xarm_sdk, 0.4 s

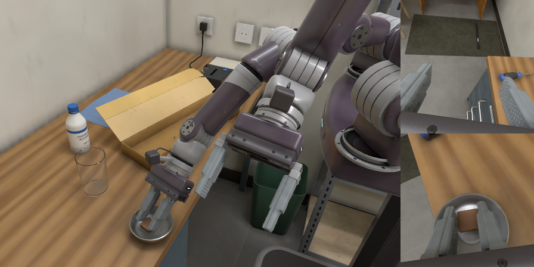R 453 361 43, 20 68 -70, 96 -27 0, 29. L 247 463 291, 14 78 -61, 98 -17 0, 93. Camera 188 767 615, 29 -77 -57, -92 -39 6
right.set_servo_cartesian([452.5, 361.3, 42.8, 179.9, -45.4, 74.2])
right.set_gripper_position(259)
left.set_servo_cartesian([246.6, 462.6, 291.4, 179.8, -52.4, 80.2])
left.set_gripper_position(837)

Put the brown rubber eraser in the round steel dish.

right.set_servo_cartesian([454.5, 365.8, 29.4, 179.8, -45.3, 74.2])
right.set_gripper_position(349)
left.set_servo_cartesian([246.3, 462.3, 291.6, 179.8, -52.4, 80.3])
